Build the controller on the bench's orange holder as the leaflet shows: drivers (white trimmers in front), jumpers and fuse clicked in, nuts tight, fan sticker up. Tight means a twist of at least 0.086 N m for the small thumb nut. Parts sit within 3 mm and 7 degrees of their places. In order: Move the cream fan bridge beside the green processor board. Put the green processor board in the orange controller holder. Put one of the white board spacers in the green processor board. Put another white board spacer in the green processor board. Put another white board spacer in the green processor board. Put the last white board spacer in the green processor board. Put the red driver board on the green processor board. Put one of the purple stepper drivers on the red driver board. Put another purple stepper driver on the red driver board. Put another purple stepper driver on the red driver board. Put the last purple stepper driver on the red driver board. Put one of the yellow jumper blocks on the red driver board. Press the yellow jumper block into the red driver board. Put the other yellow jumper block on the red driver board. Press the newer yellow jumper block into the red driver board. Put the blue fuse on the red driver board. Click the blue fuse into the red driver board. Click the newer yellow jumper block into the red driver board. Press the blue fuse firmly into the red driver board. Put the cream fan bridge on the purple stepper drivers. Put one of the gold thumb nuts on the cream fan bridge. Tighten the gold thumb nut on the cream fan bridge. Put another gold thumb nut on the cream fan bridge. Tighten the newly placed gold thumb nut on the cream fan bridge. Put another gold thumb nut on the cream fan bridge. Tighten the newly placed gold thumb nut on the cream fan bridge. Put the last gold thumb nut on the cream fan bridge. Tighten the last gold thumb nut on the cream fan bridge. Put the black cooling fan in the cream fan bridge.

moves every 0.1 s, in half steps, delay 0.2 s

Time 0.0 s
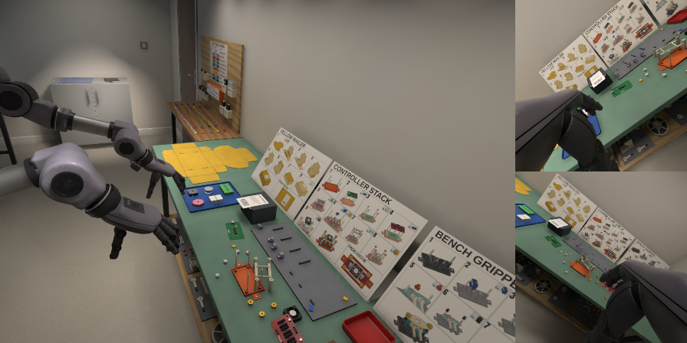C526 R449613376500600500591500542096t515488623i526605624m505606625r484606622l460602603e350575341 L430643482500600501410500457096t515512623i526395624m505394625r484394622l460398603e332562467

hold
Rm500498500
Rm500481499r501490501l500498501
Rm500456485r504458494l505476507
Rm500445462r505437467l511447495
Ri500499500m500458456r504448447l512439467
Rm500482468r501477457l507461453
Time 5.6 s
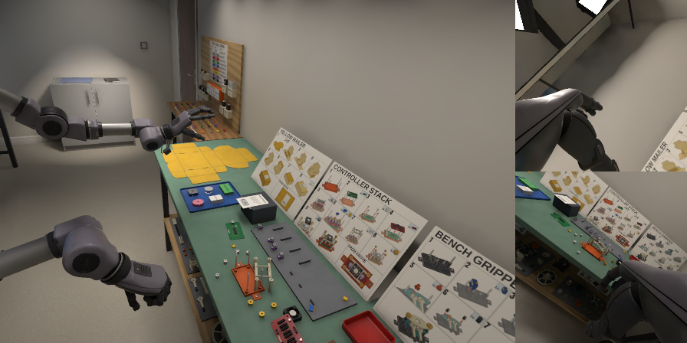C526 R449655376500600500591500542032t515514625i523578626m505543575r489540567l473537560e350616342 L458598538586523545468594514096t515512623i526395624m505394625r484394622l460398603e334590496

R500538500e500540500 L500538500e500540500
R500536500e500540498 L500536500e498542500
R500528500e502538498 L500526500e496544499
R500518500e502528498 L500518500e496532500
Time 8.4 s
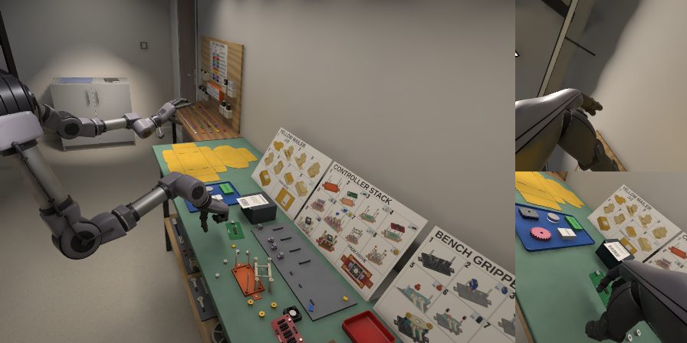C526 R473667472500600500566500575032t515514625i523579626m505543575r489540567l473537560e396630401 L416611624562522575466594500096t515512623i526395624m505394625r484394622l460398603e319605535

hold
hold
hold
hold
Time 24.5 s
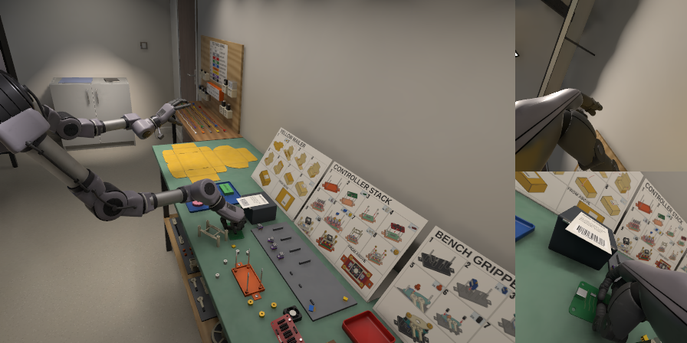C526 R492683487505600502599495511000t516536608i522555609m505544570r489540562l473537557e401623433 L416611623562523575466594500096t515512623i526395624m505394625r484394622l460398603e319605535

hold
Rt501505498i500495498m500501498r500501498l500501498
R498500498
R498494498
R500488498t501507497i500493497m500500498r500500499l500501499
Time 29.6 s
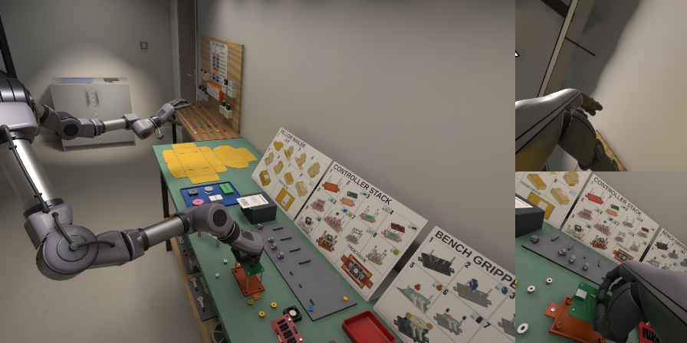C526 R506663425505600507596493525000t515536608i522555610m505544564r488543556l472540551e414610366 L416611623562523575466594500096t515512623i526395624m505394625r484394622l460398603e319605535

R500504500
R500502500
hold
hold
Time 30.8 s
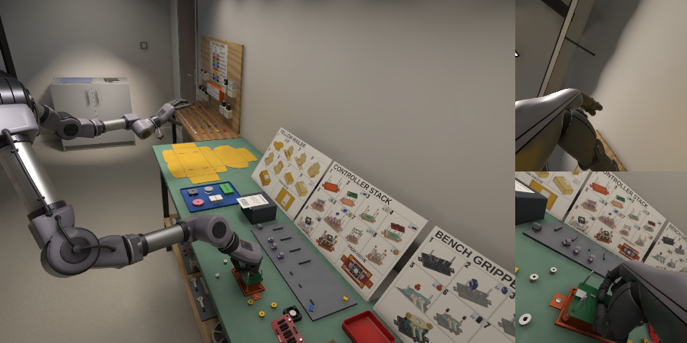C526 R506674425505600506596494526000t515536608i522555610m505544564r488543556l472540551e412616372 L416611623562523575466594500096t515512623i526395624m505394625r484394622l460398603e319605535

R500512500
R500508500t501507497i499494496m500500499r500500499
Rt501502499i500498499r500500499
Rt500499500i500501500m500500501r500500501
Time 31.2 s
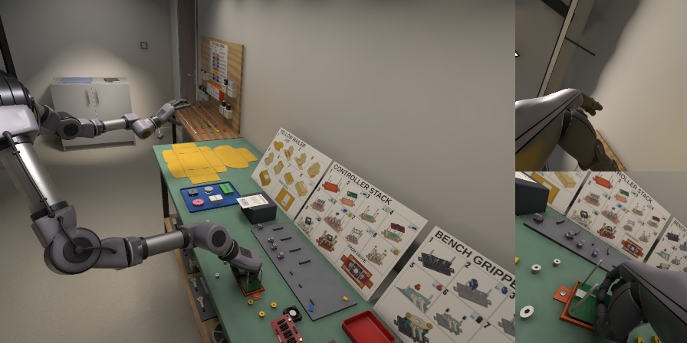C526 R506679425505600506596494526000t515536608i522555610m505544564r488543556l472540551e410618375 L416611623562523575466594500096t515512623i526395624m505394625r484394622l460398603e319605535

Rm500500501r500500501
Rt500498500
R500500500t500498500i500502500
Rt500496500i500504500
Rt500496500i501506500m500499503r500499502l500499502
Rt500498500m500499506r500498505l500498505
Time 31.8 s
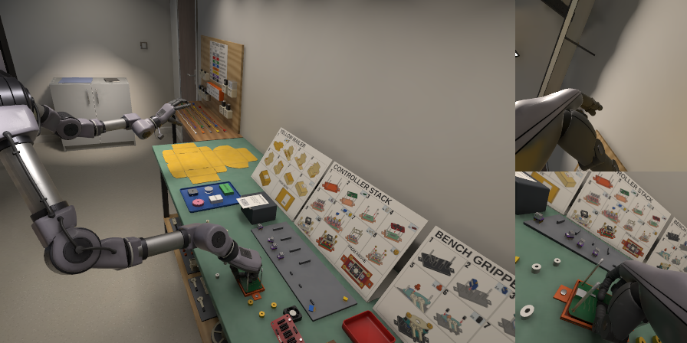C526 R506680425505600506596494526002t515534608i522556610m505544564r488543557l472540551e410618375 L416611623562523575466594500096t515512623i526395624m505394625r484394622l460398603e319605535

Rm500500506r500497507l501498506
Rt500501500i500500499m500500506r500498506l500499505
Rm500500504r500499504l500499503
Rm500500503l500500502
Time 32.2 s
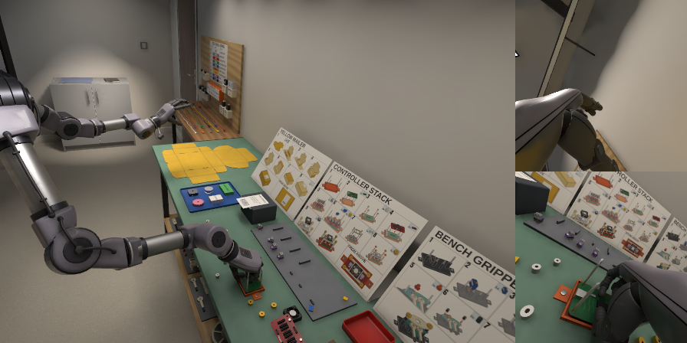C526 R506680425505600506596494526007t515531608i522562610m505544570r489540563l473538557e410618375 L416611623562523575466594500096t515512623i526395624m505394625r484394622l460398603e319605535

Rm500500502r500500501
Rr500500501l500500501
R500498500
R500490500
R500476500
R500458500
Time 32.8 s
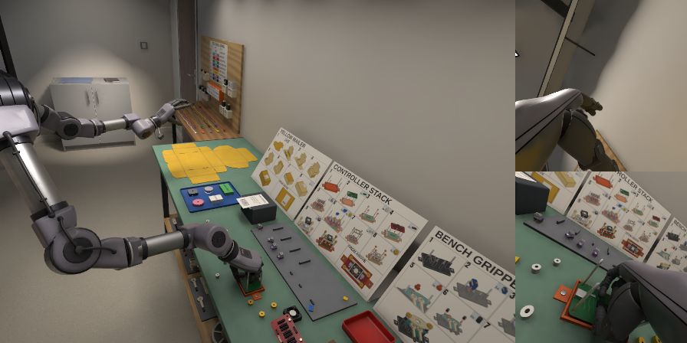C526 R506680425505600506596494526005t515532608i522561609m505543574r489540566l473538559e410618375 L416611623562523575466594500096t515512623i526395624m505394625r484394622l460398603e319605535

R500446500
R500454500
R500468500
R500484500
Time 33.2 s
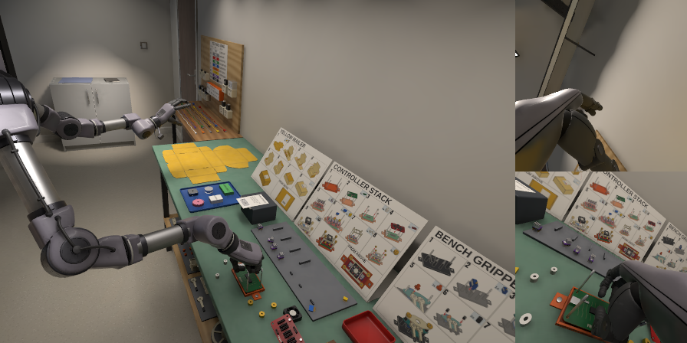C526 R506671425505600506596494525005t515532608i522561609m505543574r489540566l473538560e412615371 L416611623562523575466594500096t515512623i526395624m505394625r484394622l460398603e319605535

hold
hold
Ri500500501
Rt500497504i500505506m500500504
Rt499485513i501518515m500505522
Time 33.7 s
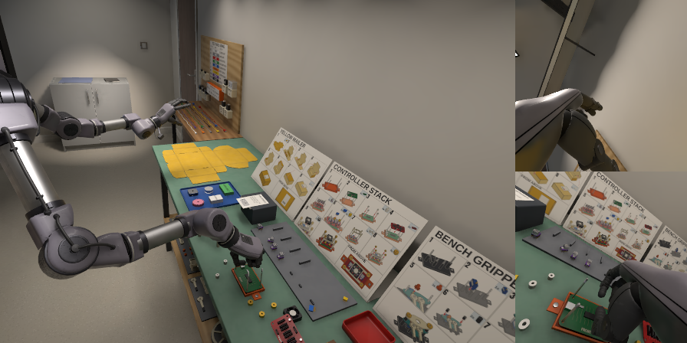C526 R506667425505600506596494525005t515532608i522561609m505543574r489540566l473538560e413613368 L416611623562523575466594500096t515512623i526395624m505394625r484394622l460398603e319605535

Rt500471516i503534515m500527543
Rt501466511i503534508m500552545
Rt501470502i502526499m500555527
Ri501512498m500534507
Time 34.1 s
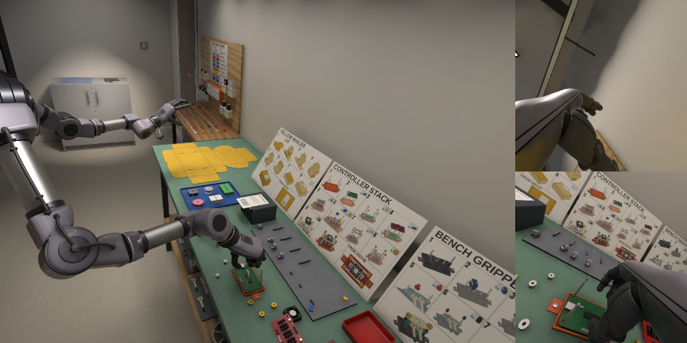C526 R506667425505600506596494526046t515511624i524588626m505556609r489540566l473538560e413613368 L416611623562523575466594500096t515512623i526395624m505394625r484394622l460398603e319605535

Rm500517500
Rm500507500
hold
hold
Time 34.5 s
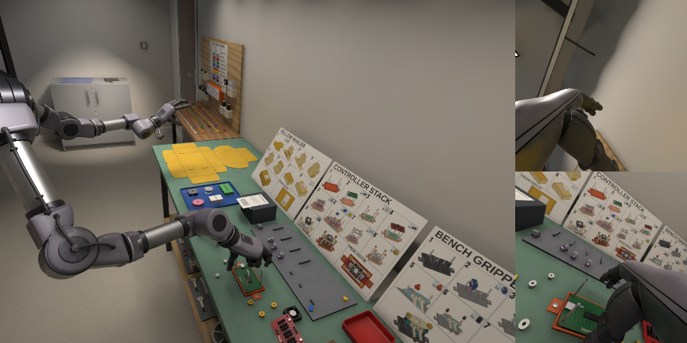C526 R506667425505600506596494526096t515488623i526606624m505604625r489540566l473538560e413613368 L416611623562523575466594500096t515512623i526395624m505394625r484394622l460398603e319605535

R500492500t500507502i500499501m500499500
R500482500t500510502i500495501m500495500
R500466500t500513501i499492501m500491500
R500456500t500512500i499491501m500489500
R500458502t500509500i499490500m500489500
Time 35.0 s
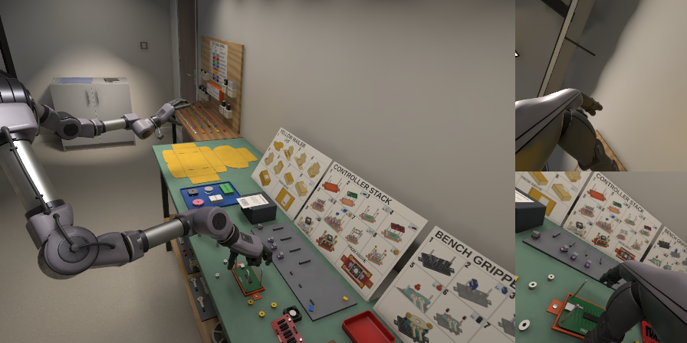C526 R506665425505600506596494526096t515493624i526603625m505604625r489540566l473538560e414612367 L416611623562523575466594500096t515512623i526395624m505394625r484394622l460398603e319605535

R501466508500498502500t500509500i499490500m500489500
R501480522498490502500t500510500i499490500m500489500
R502492536498484502500t500511500i499490500m500489500
R501500556496478502500t500511500i499490500m500489500
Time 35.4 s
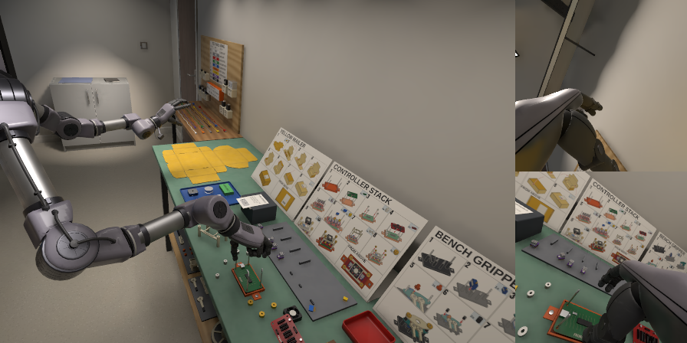C526 R506657425505600506596494526069t515506625i524590626m505591625r489540566l473538560e417607363 L416611623562523575466594500096t515512623i526395624m505394625r484394622l460398603e319605535

R501500572494472503500t500509500i499490500m500489500
R502498580494468503500t500509500i499489500m500489500
R503500574494470503500t500509500i499489500m500489500
R501504558496476502500t500503500i499494500m500495500
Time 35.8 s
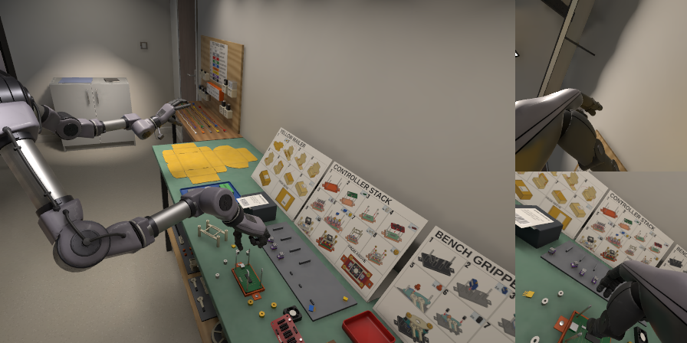C526 R506656437502600503591497541043t515519625i523578626m505577625r489540566l473538560e418612374 L416611623562523575466594500096t515512623i526395624m505394625r484394622l460398603e319605535

R499510542498482500500t500504500i499494500m500495500
R501522522498490500500t500502499i500497499m500498499
R501536508t500507498i500495499m500496499r500500498l500500499
R500548502t499502500i500498500m500499500r500501500l500500501
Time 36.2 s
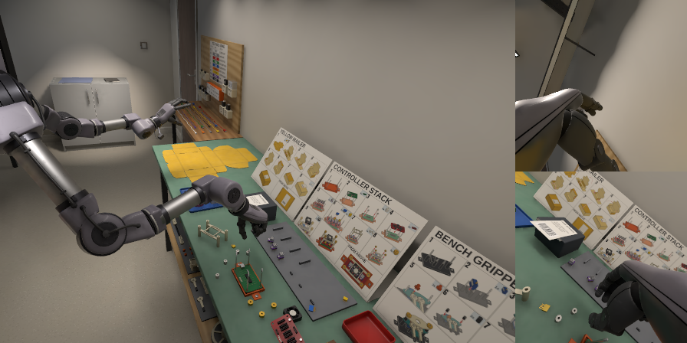C526 R506657450500600501582499558027t515526625i522568626m505567626r489540566l473538560e420616389 L416611623562523575466594500096t515512623i526395624m505394625r484394622l460398603e319605535

R500554500t500503500i500498500m500498500r500501500l500500499
R498552500t500498501i500500501m500500501r500500501l500500501
R500542500t500499500i500501500
R500530500i500501500
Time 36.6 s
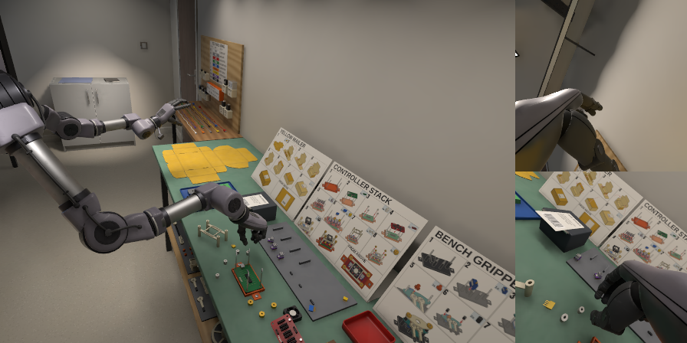C526 R507667451500600500581500559019t515530624i522564625m505564625r489541566l473537560e418618394 L416611623562523575466594500096t515512623i526395624m505394625r484394622l460398603e319605535

R500518500
R500508500
Rl500500499
hold
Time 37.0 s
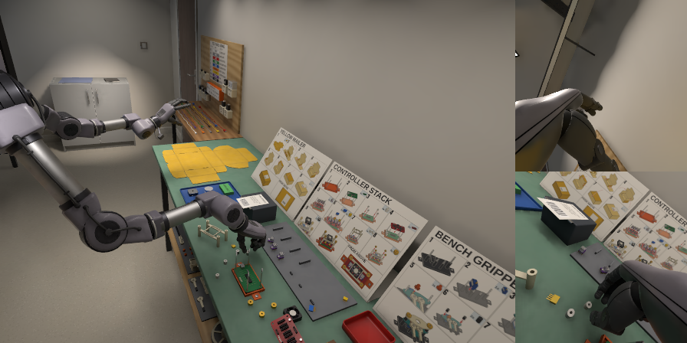C526 R507674451500600500581500559020t515529624i522565625m505564626r489540566l473538560e417620396 L416611623562523575466594500096t515512623i526395624m505394625r484394622l460398603e319605535

hold
R499512506
R497524512
R496524513
R497518506t500501500i500498500m500497499
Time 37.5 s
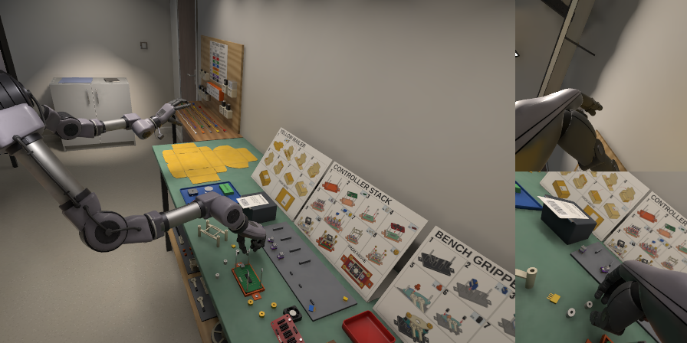C526 R507675451500600500581500559020t515529624i522565625m505564626r489540566l473538559e417620397 L416611623562523575466594500096t515512623i526395624m505394625r484394622l460398603e319605535

R498512502t500504500i500495500m500494499
R500508500
Rt500504500i499494500m500495500
Rt500504500i499494500m500496500
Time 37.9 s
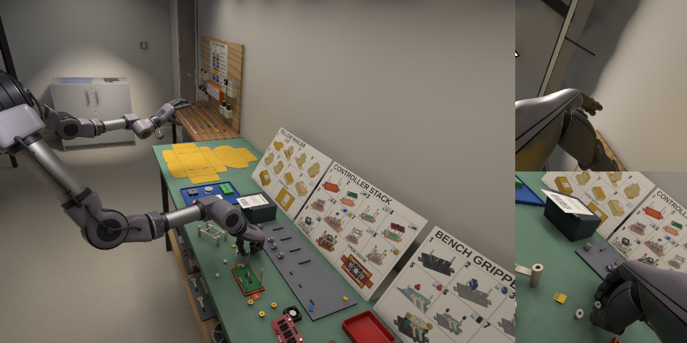C526 R506679453500600500581500559017t515530624i522563625m505562625r489540566l473538559e416621400 L416611623562523575466594500096t515512623i526395624m505394625r484394622l460398603e319605535

Ri499494500m500496500
Rt500502500m500495500
Rt500499500i500499499m500496500
Rt500502500i500496499m500501500
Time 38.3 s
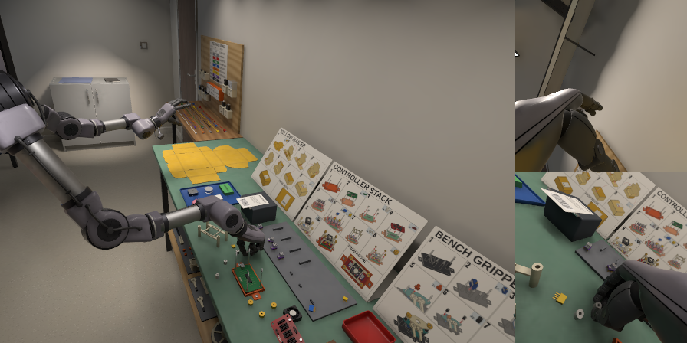C526 R506679453500600500581500559007t515534624i521557626m505556625r489540566l473538559e416621400 L416611623562523575466594500096t515512623i526395624m505394625r484394622l460398603e319605535

R498502498t501507498i500495498m500500499r500500499
Rt501512496i499493498m500498498r500500497l500500498
Rt501513496i499492498m500496498
Rm500496498r500500497l500500497
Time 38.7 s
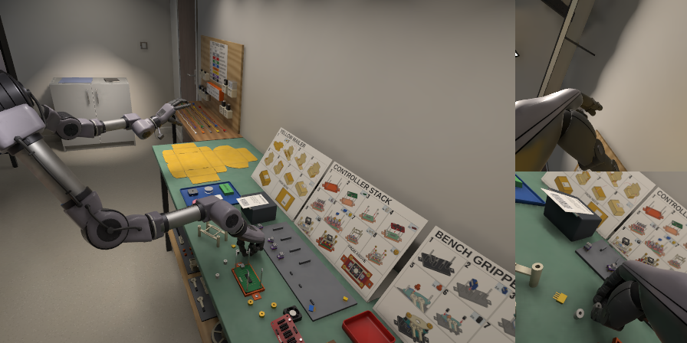C526 R506679453500600500581500559006t515534625i521555626m505554625r489540566l473538559e416621400 L416611623562523575466594500096t515512623i526395624m505394625r484394622l460398603e319605535

Ri499493497r500500497
Rl500500498
R500498500r500500497l500500498
R500486500
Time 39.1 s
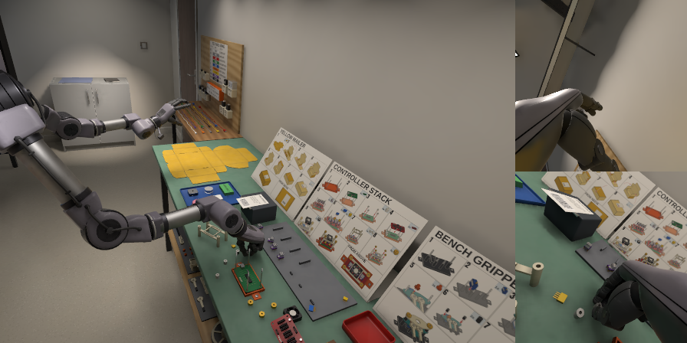C526 R506679453500600500581500559003t514536624i521554626m505553624r489540562l473538556e416621400 L416611623562523575466594500096t515512623i526395624m505394625r484394622l460398603e319605535

R500468500r500501497l500501498
R500448500
R500434498t502511497r500501498l500501498
R503428496500502500500
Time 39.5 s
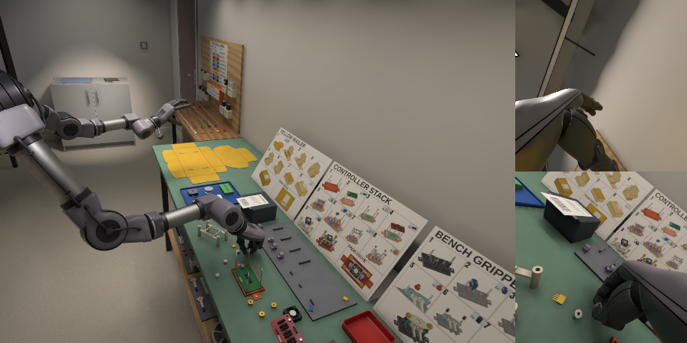C526 R506676453500600500581500559003t515536624i521555626m505553624r489540559l473538554e416621398 L416611623562523575466594500096t515512623i526395624m505394625r484394622l460398603e319605535

R506430483500508500500r500501499l500501498
R510440463500514502500
R515456440500524502500
R522478419500532500500
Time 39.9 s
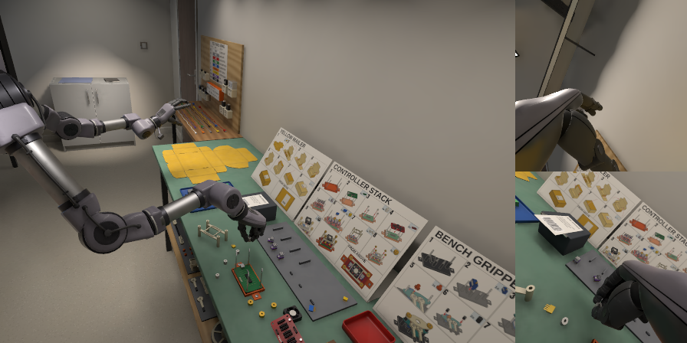C526 R506661451501600500582499557003t515536624i521555626m505553624r488542557l473539552e418618392 L416611624562523575466594500096t515512623i526395624m505394625r484394622l460398603e319605535

R527492406500538500500
R526498402500540500500
R525498408500538500500
R522500421500534500500
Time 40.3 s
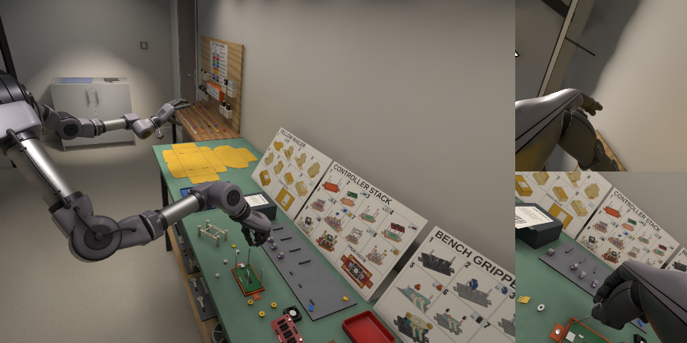C526 R510655435500600500593500536003t515536624i521555626m505553624r488542556l472539551e421612378 L416611623562523575466594500096t515512623i526395624m505394625r484394622l460398603e319605535

R517502438500526500500
R509504461498516500500
R506508481498508500500
R501514496
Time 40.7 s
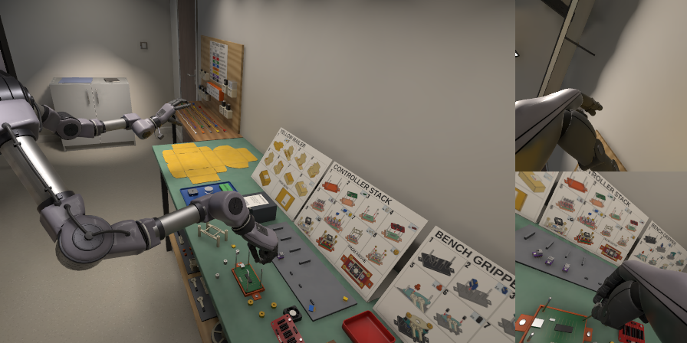C526 R515655417500600501599500512003t515536624i521555626m505553624r488542556l472539551e422606368 L416611623562523575466594500096t515512623i526395624m505394625r484394622l460398603e319605535

R500512500
hold
hold
R500500500
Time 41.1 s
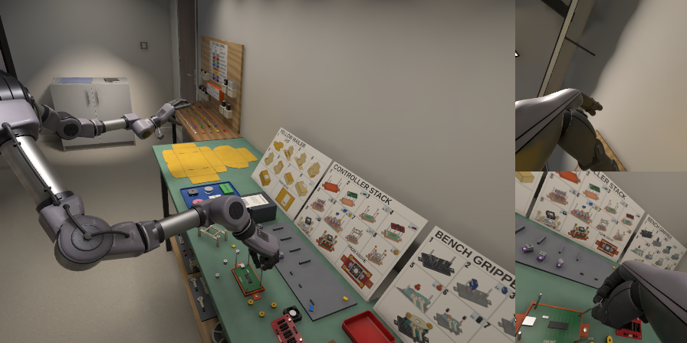C526 R516657415500600500600500509003t515536624i521555626m505553624r488542556l472539551e422606368 L416611623562523575466594500096t515512623i526395624m505394625r484394622l460398603e319605535

hold
R500502502
R502502504500500502500
R502504504
R502506502
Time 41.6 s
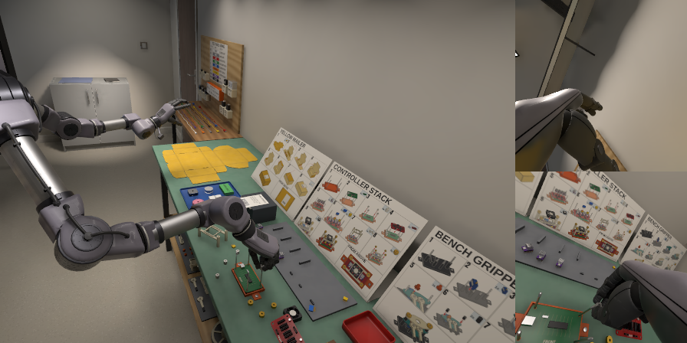C526 R516658415500600500600500509003t515536624i521555626m505553624r488542556l472539551e422606369 L416611623562523575466594500096t515512623i526395624m505394625r484394622l460398603e319605535

R500506500
R500506500
hold
R500504500
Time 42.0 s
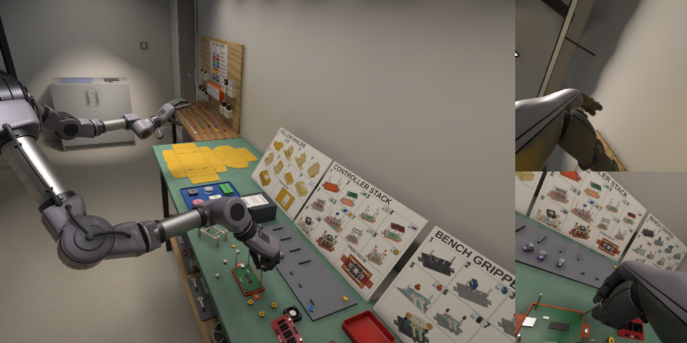C526 R516659415499600500600501509003t515536624i521555626m505553624r488542556l472539551e422607370 L416611623562523575466594500096t515512623i526395624m505394625r484394622l460398603e319605535

hold
R500502500
hold
hold
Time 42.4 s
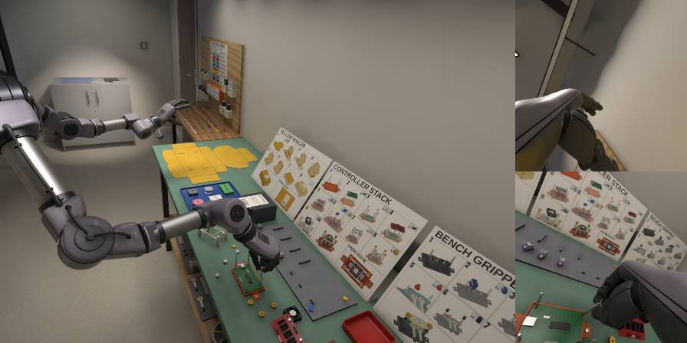C526 R516660415499600500600501509003t515536624i521555626m505553624r488542556l472539551e422608371 L416611623562523575466594500096t515512623i526395624m505394625r484394622l460398603e319605535

hold
hold
hold
R500498500
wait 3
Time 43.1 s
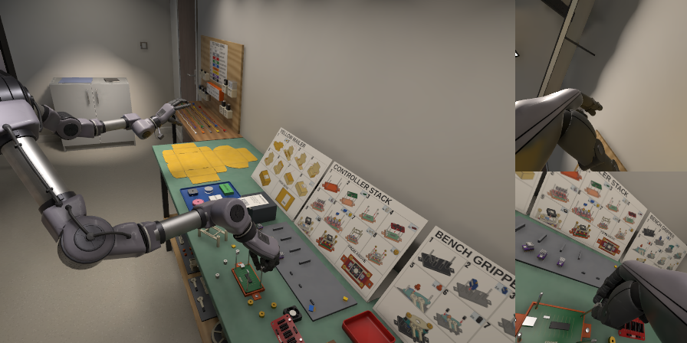C526 R516659415499600500600501509003t515536624i521555626m505553624r488542556l472539551e422608371 L416611623562523575466594500096t515512623i526395624m505394625r484394622l460398603e319605535

R500506500
R500510500
R500512500
R500510500
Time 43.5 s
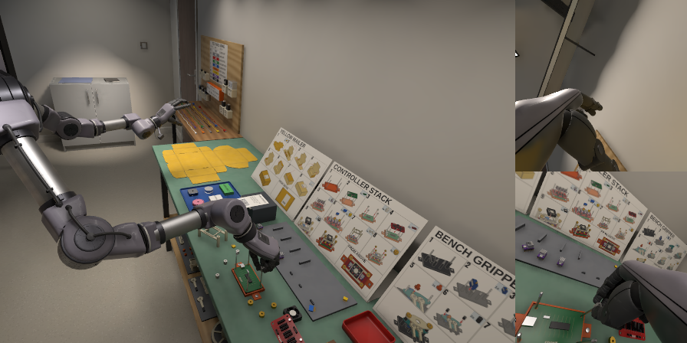C526 R516660415499600500600501509003t515536624i521555626m505553624r488542556l472539551e421608371 L416611623562523575466594500096t515512623i526395624m505394625r484394622l460398603e319605535

hold
hold
R500502500
hold
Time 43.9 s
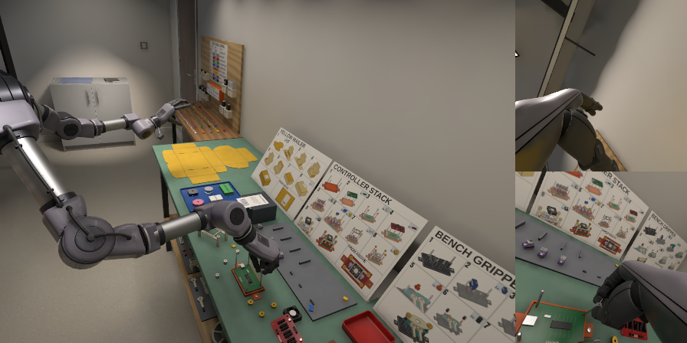C526 R516662415499600500600501509003t515536624i521555626m505553624r488542556l472539551e421609372 L416611623562523575466594500096t515512623i526395624m505394625r484394622l460398603e319605535

hold
R500508500
R500516500
R500528500
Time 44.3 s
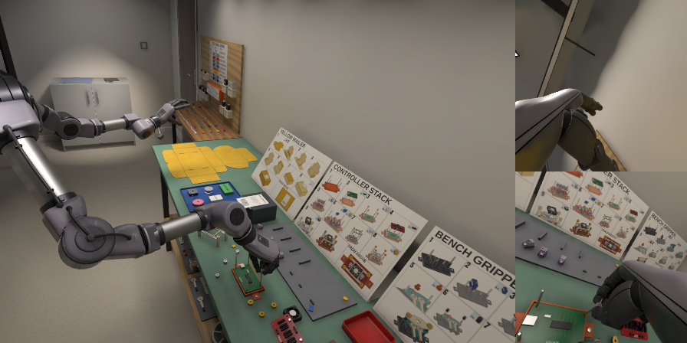C526 R516662415499600500600501509003t515536624i521555626m505553624r488542556l472539551e421609372 L416611623562523575466594500096t515512623i526395624m505394625r484394622l460398603e319605535

R500538500
R500544500
R500542500
R500534500
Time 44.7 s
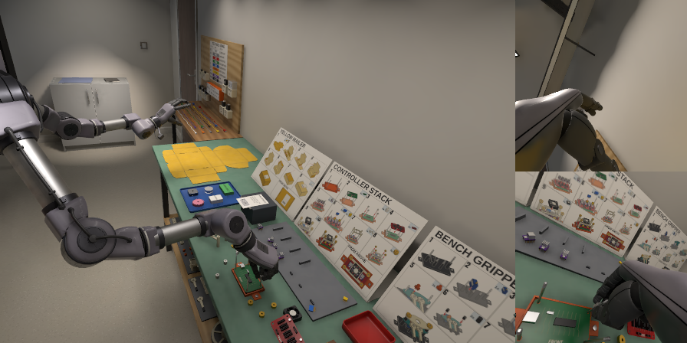C526 R516669416499600500600501509003t515536624i521555626m505553624r488542556l472539551e420611375 L416611623562523575466594500096t515512623i526395624m505394625r484394622l460398603e319605535

R500522500
R500514500
Rt500508498i500495499m500497499r500501499l500501500
R500502500t500503499i500498499m500499499r500501500
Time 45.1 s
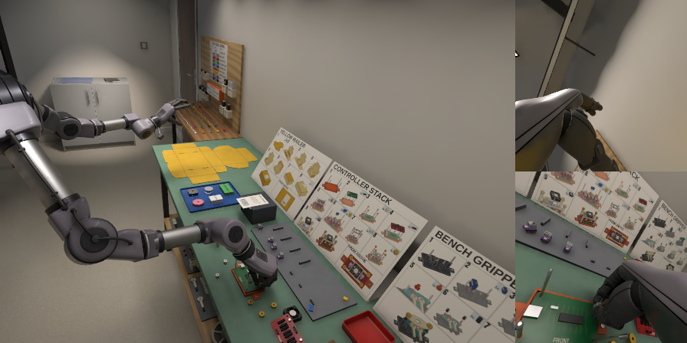C526 R516675415499600500600501509003t515536624i521555626m505553624r488542556l472539551e419614379 L416611623562523575466594500096t515512623i526395624m505394625r484394622l460398603e319605535

Rt500499500i500500499m500501500r500499500l500499500
Ri500501500r500499501l500499500
Rt500499500i500501500m500501500
Ri500501500m500501500
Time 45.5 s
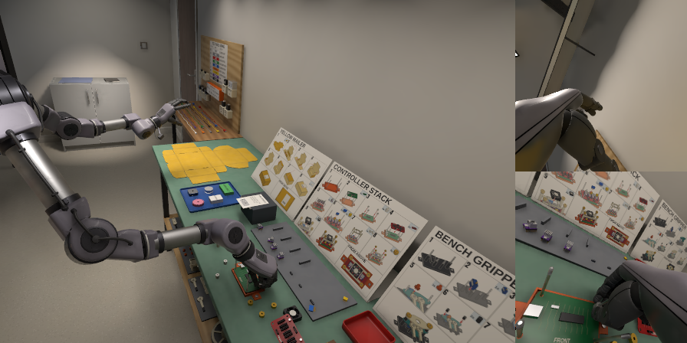C526 R516676416499600500600501509006t515535625i521556625m505554624r488542556l472539551e418614380 L416611623562523575466594500096t515512623i526395624m505394625r484394622l460398603e319605535

Rt500497500i500503500m500503500
Rt500494499i501508499m500508500r500499502l500499502
Rt500495500i501506500r500499505l500499505
Rt500498500i500503500m500505501r500498506l500499506
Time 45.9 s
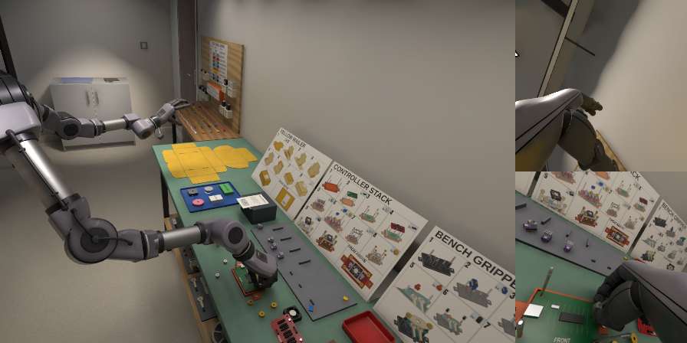C526 R516676416499600500600501509010t515533624i521559626m505557624r488542557l472539551e418614380 L416611623562523575466594500096t515512623i526395624m505394625r484394622l460398603e319605535

Rt500501500r500499506l500499505
Rl500500504
Rt500501500r500500503l500500502
hold
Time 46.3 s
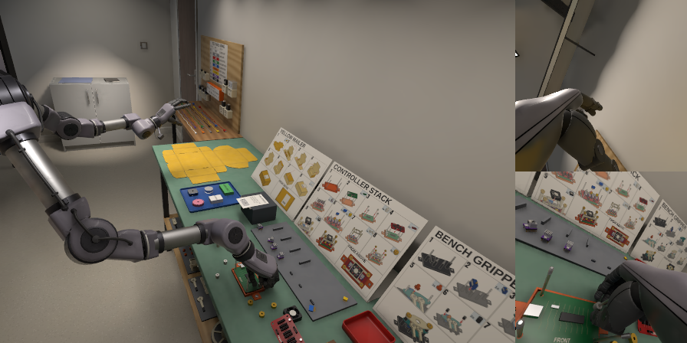C526 R516676415499600500600501509018t515530624i522563626m505563625r489540564l473538558e418614380 L416611623562523575466594500096t515512623i526395624m505394625r484394622l460398603e319605535

hold
R500490500
R500476500
R500454498
R500438500t500499500i500501500m500501500
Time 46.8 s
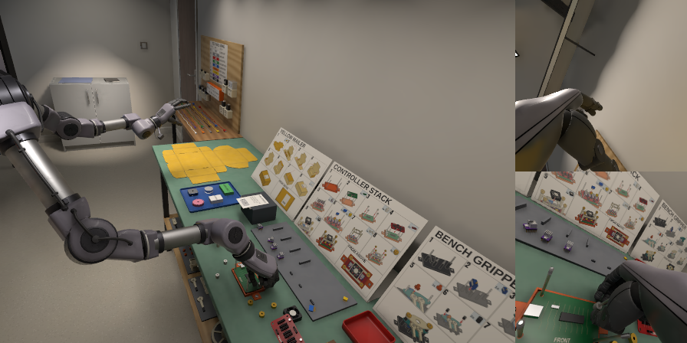C526 R516675416499600500600501509017t515531624i522563626m505563625r489540566l473538559e418614379 L416611623562523575466594500096t515512623i526395624m505394625r484394622l460398603e319605535

R502432500
R500434502
R498452502i500501500
R495472507500496502500
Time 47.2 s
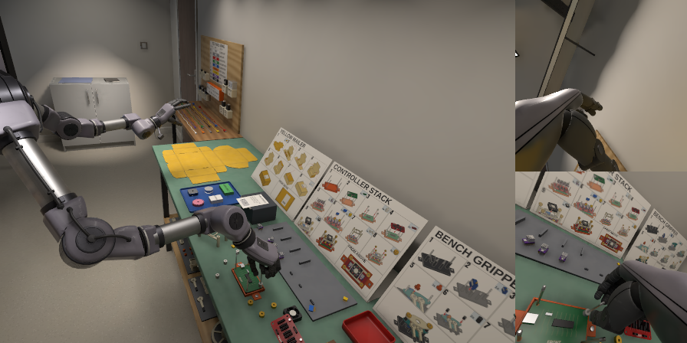C526 R516663415499600500600501509019t515530624i522564626m505564625r489540566l473538559e421610373 L416611623562523575466594500096t515512623i526395624m505394625r484394622l460398603e319605535

R487486524500488500500
R479496543500480500500
R466500567500470500500
R456500586502462500500
